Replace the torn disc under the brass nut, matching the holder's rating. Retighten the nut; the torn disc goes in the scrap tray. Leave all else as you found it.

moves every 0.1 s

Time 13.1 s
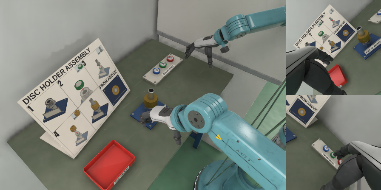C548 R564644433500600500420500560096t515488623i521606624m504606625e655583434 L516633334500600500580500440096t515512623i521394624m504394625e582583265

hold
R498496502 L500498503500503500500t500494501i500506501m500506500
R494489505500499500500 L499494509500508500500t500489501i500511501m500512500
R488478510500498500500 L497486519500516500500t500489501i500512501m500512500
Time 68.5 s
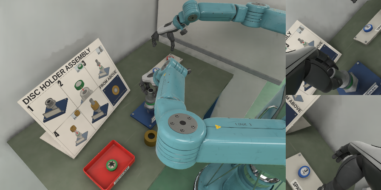C548 R527648467500600500409500541079t515500625i521594625m504594625e622605462 L510655393500600500570500429019t515469624i521435625m504436625e520591304

Lt501495499i500504499m500501500
Lt500501500i500499500m500499500
Lt500501500i500499500m500498500
Lt500501500i500498500m500498500
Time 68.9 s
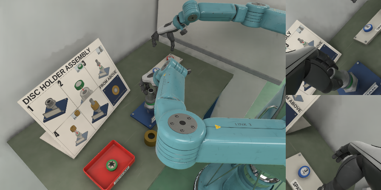C548 R527648467500600500409500541079t515500625i521594625m504594625e622605462 L510655393500600500570500429023t515472624i521433625m504434625e520591304

Lt500502500i500498500m500497500
Lt500506500i500494500m500494500
Lt500512500i500489500m500489500
Lt500516500i500485500m500485500
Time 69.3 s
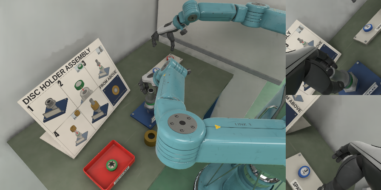C548 R527648467500600500409500541079t515500625i521594625m504594625e622605462 L510656393500600500570500429035t515478624i521427625m504428625e520591304

Lt500518500i500483500m500483500
Lt500516500i500486500m500485500
hold
hold
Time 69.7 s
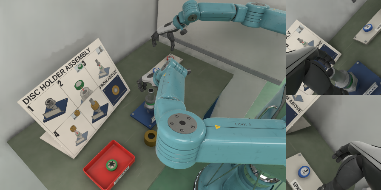C548 R527648467500600500409500541079t515500625i521594625m504594625e622605462 L510656393500600500570500429073t515497624i521409625m504409625e520591304

hold
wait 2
L500499500
L500497500
L500495500
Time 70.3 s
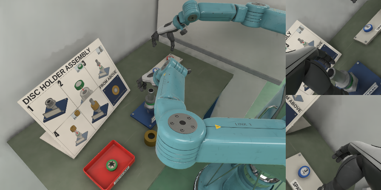C548 R527648467500600500409500541079t515500625i521594625m504594625e622605462 L510655393500600500570500429076t515499624i521408625m504408625e520591304

L500490500
L500484499500499500500
L500474494500495500500
L500468487500489500500e502483490
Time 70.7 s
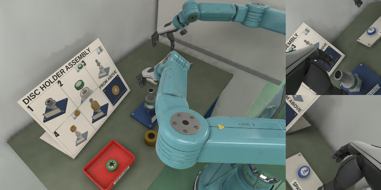C548 R527648467500600500409500541079t515500625i521594625m504594625e622605462 L510648392500600500572500431076t515499624i521408625m504408625e520588303

L500477472500477500500e503483488
L500491458500465500500
L499500451499459500500
L499505450499459500500
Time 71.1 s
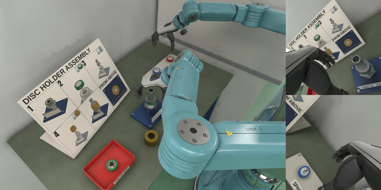C548 R527648467500600500409500541079t515500625i521594625m504594625e622605462 L509642374500600501597500477076t515499624i521408625m504408625e521584296

L500516455499463500500
L500528461499467500500e499511495
L500539471499475500500e498515499
L500546480499484499500e498519502
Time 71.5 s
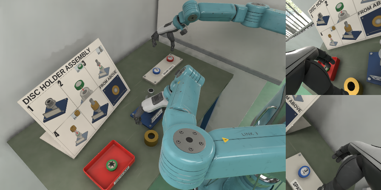C548 R527648467500600500409500541079t515500625i521594625m504594625e622605462 L509652360500600501599500517076t515499624i521408625m504408625e521589294

L500547489499492500500
L500544496500496500500
L501534499
L501522500500500500500
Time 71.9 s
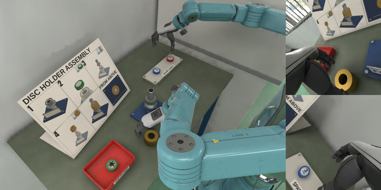C548 R527648467500600500409500541079t515500625i521594625m504594625e622605462 L509672357500600500597500525076t515499624i521408625m504408625e521598296

L500510500
hold
hold
hold
L501506500t500493500i500506500m500505500
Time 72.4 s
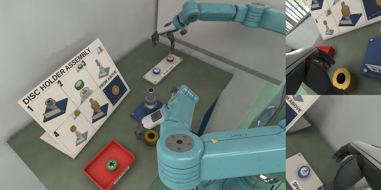C548 R527648467500600500409500541079t515500625i521594625m504594625e622605462 L509673357500600500597500525076t515499624i521408625m504408625e521599296

L501513500
L501518500m500505500
L501519501t500494500i500503500e500506506
L500514500t500499500i500501500
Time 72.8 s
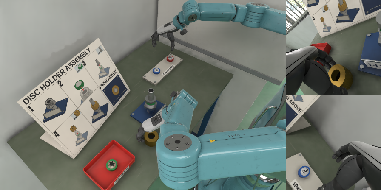C548 R527648467500600500409500541079t515500625i521594625m504594625e622605462 L510680357500600500597500525063t515492624i521414625m504413625e521602298

L500508500
L500504500t500502500i500499500
hold
L500500500
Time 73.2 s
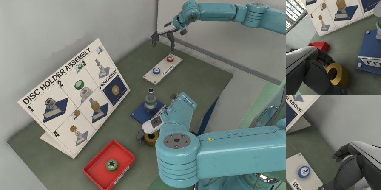C548 R527648467500600500409500541079t515500625i521594625m504594625e622605462 L510682357500600500597500525063t515492624i521414625m504413625e521603299

hold
Lt500496500i500503500m500503500
Lt500494500i500509500m500508500
Li500511500m500511500
Lt500495500i499500500m500505500
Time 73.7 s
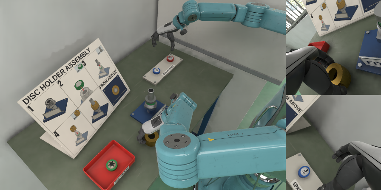C548 R527648467500600500409500541079t515500625i521594625m504594625e622605462 L510682357500600500597500525054t515489624i521420626m504421625e521603299

Li500502500m500499500
Lt501482498i499509499m501502499
Lt502472495i500517497m501507498
Lt502470494i499519497m500509498
Li499521496m500511498
Lt502470494
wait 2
L500499500
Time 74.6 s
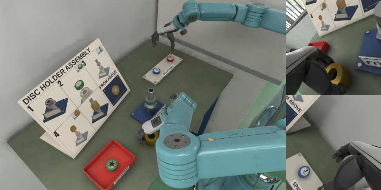C548 R527648467500600500409500541079t515500625i521594625m504594625e622605462 L510682357500600500597500525051t515487624i521420625m504420625e521603299

L500493500
L500484500
L500470500
L500458500500501500500
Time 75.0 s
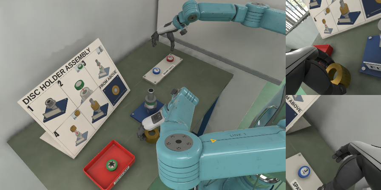C548 R527648467500600500409500541079t515500625i521594625m504594625e622605462 L510676357500600500597500525051t515487624i521420625m504420625e521600297

L500451501t503471494i500519497m501509498e501475493
L500449503500501500500e501474494
L500450508500502500500e501476498
L500452514e501477508
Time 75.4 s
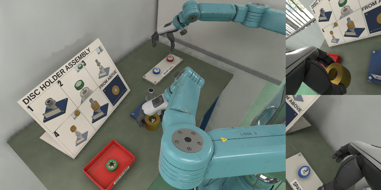C548 R527648467500600500409500541079t515500625i521594625m504594625e622605462 L510652359500600501597500523052t515487624i522420625m504420625e521590294

L499458525499502500500
L499467535499503500500
L499482543
L499494548500502500500
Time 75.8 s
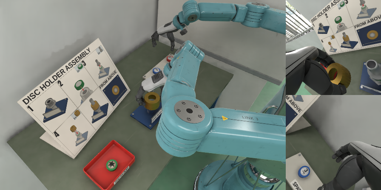C548 R527648467500600500409500541079t515500625i521594625m504594625e622605462 L509640375500600499598500520052t515487624i522420625m504420625e521583306

L500500549
L500500545501502500500
L500500534501502501500e506498531
L500500521
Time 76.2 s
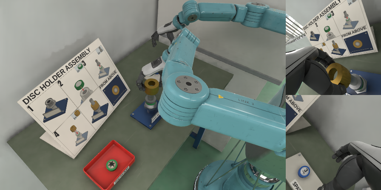C548 R527648467500600500409500541079t515500625i521594625m504594625e622605462 L510641392500600499599500517052t515487624i522420625m504420625e523583324

L500500510
hold
hold
L499499499
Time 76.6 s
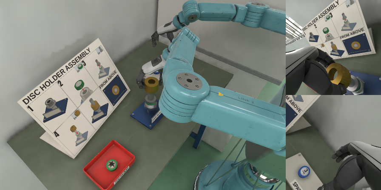C548 R527648467500600500409500541079t515500625i521594625m504594625e622605462 L510641394500600500599500517052t515487624i522420625m504420625e524583326

L499500500
L500506500
L500513499
L500518499
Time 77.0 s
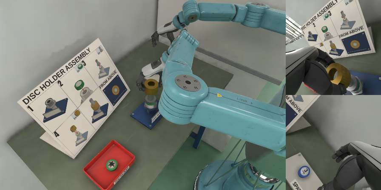C548 R527648467500600500409500541079t515500625i521594625m504594625e622605462 L509644394500600500599500517052t515487624i522420625m504420625e523585326

L500521500
L500522500t504471494m500509498
L500522500
L500521500
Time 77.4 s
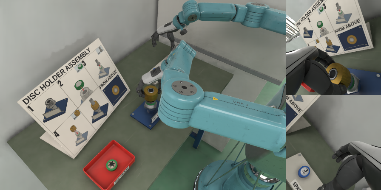C548 R527648467500600500409500541079t515500625i521594625m504594625e622605462 L509655394500600500599500517052t516487624i522420625m504421625e523590327

L501520500
L501516499e501505503
L500511500
L500508500
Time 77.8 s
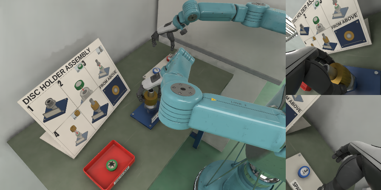C548 R527648467500600500409500541079t515500625i521594625m504594625e622604462 L509661393500600500599500517052t516487624i522420625m504421625e523593328

L500507500
L500503500
hold
hold
L500500500500508500500t502473495i499517498m500508499
